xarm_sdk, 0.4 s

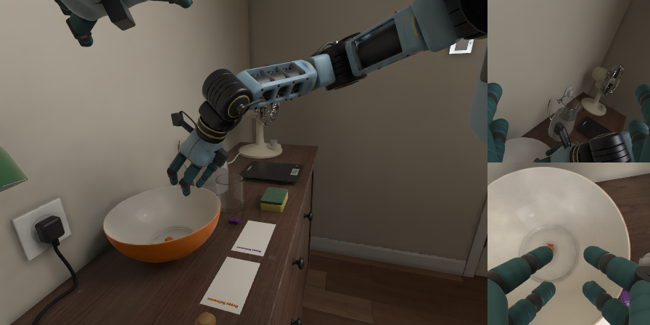R 550 -209 962, 53 -11 -84, -18 -98 1, 26, tips 19 -21 131, 19 21 131, -19 21 131, -19 -21 131. L 501 -54 1270, 49 -87 -7, -82 -48 31, 112, tips 19 66 131, 19 -66 131, -19 -66 131, -19 66 131. Camera 251 245 1193, 32 -88 -34, -94 -33 -4
right.set_servo_cartesian([550.1, -209.3, 961.8, 179.2, -32.8, -10.2])
right.set_gripper_position(196)
right.move_thumb(18.6, -21.2, 131.3)
right.move_index(18.6, 20.8, 130.8)
right.move_middle(-18.6, 20.8, 131.1)
right.move_ring(-18.6, -20.7, 130.8)
left.set_servo_cartesian([500.6, -54.5, 1270.3, 102.8, -71.3, 17.1])
left.set_gripper_position(850)
left.move_thumb(18.6, 66.1, 131.0)
left.move_index(18.6, -66.2, 131.0)
left.move_middle(-18.6, -66.2, 131.0)
left.move_ring(-18.6, 66.2, 131.0)

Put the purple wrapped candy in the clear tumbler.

right.set_servo_cartesian([503.8, -246.6, 968.0, 178.0, -34.0, -5.2])
right.set_gripper_position(195)
right.move_thumb(18.6, -20.4, 130.7)
right.move_index(18.6, 20.6, 131.1)
right.move_middle(-18.6, 21.2, 131.2)
right.move_ring(-18.6, -20.7, 131.2)
left.set_servo_cartesian([500.7, -54.5, 1270.3, 102.8, -71.4, 17.1])
